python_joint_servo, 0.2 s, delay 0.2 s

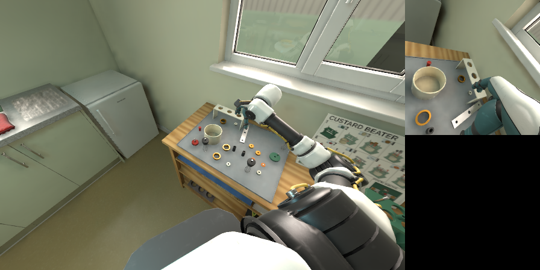R joints 6 59 116 41 -78 37, 457 -448 1072, 0 0 -100, 97 -26 0, 96, tips 15 -12 123, 24 105 125, 6 106 125, -10 40 70, -22 38 61. Torso joints 441. Base. Head -25 48. Camera 63 -39 1542, 61 -28 -74, -42 -91 0
arm.servo_j([0.096, 1.029, 2.020, 0.721, -1.361, 0.638])
arm.gripper.move(0.096)
arm.move_thumb(0.015, -0.012, 0.123)
arm.move_index(0.024, 0.105, 0.125)
arm.move_middle(0.006, 0.106, 0.125)
arm.move_ring(-0.010, 0.040, 0.070)
arm.move_little(-0.022, 0.038, 0.061)
torso.move(0.441)
base.move(0.000, 0.000, 0.000)
head.move(-0.438, 0.836)

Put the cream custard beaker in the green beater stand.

arm.servo_j([0.047, 0.733, 2.066, 0.349, -1.272, 0.583])
arm.gripper.move(0.061)
arm.move_thumb(0.015, 0.010, 0.124)
arm.move_index(0.024, 0.080, 0.126)
arm.move_middle(0.006, 0.084, 0.125)
arm.move_ring(-0.010, 0.040, 0.066)
arm.move_little(-0.021, 0.039, 0.060)
